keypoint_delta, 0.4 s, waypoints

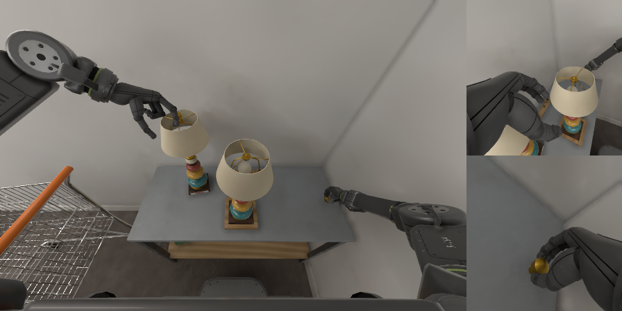R 494 754 376, 0 100 0, 17 0 99, 21, tips 13 22 104, 20 55 105, 6 55 105, -8 33 51, -18 33 46. L -165 231 297, 36 88 -32, -67 0 -75, 47, tips 12 -9 105, 20 -69 105, 5 -69 105, -8 -34 55, -18 -32 50. Base. Head 0 48. Camera 807, 0 74 67, 100 0 0

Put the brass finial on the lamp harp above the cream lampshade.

R500493500501501515496501487t501511497i499494498m500494498r500500498l500501498 L500500500496500497503500504t500500500i500501500m500500500r500500500l501500500 B500501500
